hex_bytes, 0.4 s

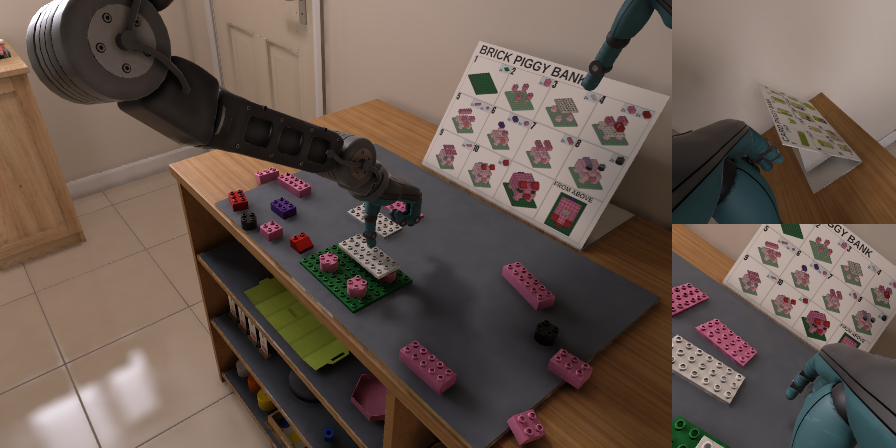R 91 541 745, 5 100 5, 81 -7 58, 50, tips 15 2 124, 15 91 125, 6 43 74, -10 40 66. L 313 207 515, 0 100 0, -60 0 80, 96, tips 15 12 123, 21 -106 124, 4 -106 125, -13 -107 122. Base. Camera 614, -1 58 82, 100 1 0

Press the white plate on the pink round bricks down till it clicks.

7FE8178137F77F380A790800800800800800800800800800800800800800800800800800800000800800800800800800800800800800800800800800800
